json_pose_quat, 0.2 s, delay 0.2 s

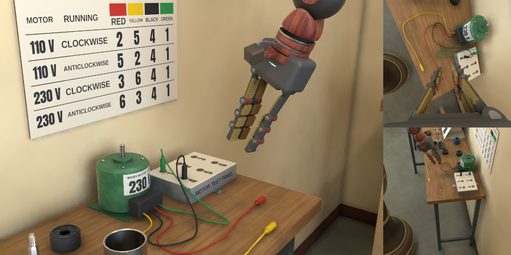R 515 152 174, 39 12 -91, 92 -4 39, 26. Base. Camera 6 703 419, 74 -61 -29, -63 -77 0
{"arm": {"position": [0.515, 0.152, 0.174], "rotation": [0.095, 0.697, 0.687, 0.184], "gripper": 0.026}, "base": [0.000, 0.000, 0.000]}

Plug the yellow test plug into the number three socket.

{"arm": {"position": [0.474, 0.153, 0.187], "rotation": [0.038, 0.653, 0.753, 0.063]}}
